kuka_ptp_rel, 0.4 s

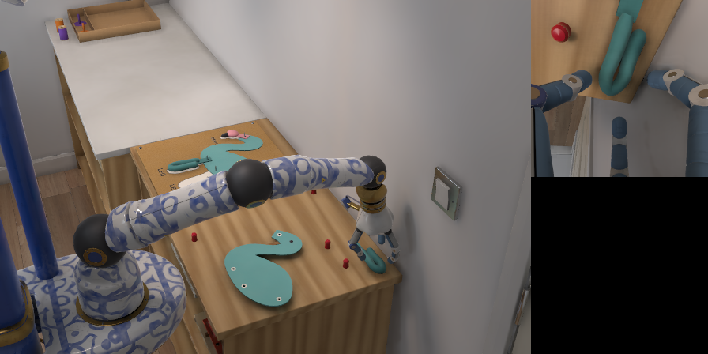R joints 25 62 42 61 -42 60 26, 704 -63 57, 17 -1 -99, 97 -20 17, 64, tips 0 -40 147, 35 20 147, -35 20 147. Torso joints 519. Base. Camera -36 -1138 1151, 31 77 -56, 92 -39 -2

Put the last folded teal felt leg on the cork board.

PTP_REL {A1 -0.10, A2 0.43, A3 -0.29, A4 0.12, A5 -0.13, A6 -0.58, A7 0.11}
GRIP(64.3)
